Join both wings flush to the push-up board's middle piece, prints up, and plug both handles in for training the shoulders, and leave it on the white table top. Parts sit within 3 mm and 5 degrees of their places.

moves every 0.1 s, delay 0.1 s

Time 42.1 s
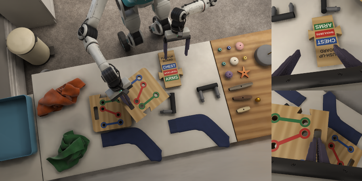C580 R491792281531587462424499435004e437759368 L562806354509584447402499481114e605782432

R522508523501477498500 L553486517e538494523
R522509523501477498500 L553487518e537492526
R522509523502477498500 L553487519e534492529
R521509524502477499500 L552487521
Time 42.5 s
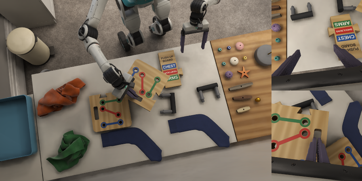C580 R501797290544587476454499411004e436762369 L586799362509584447402499482114e622781444

R521510524501477499500 L551486522
R520510524502477499500 L550487523
R520511524502477499500 L550487525
R519512523502478499500 L550487526
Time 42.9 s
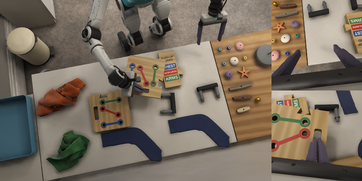C580 R510802301549587494489500401004e440764368 L609793372509584447402499482114e635777459

R516514521502480499500 L549487527
R512514515502486499500 L547488526
R507512510502492500500 L543489524
R503507506502496500500 L534491518
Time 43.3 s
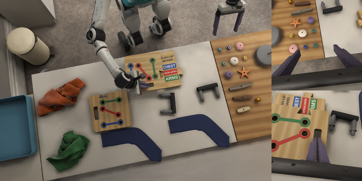C580 R517809308549587508516500401004e446766367 L630788384509584447402499482114e644771478

L523494513
L511497507
L503499502
hold
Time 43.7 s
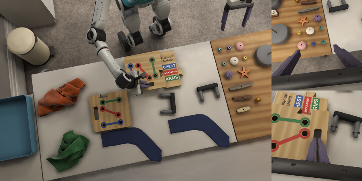C580 R517811309549587509518500402004e446767367 L638785388509584447402499482114e647766487

hold
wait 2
L500501500
hold
hold
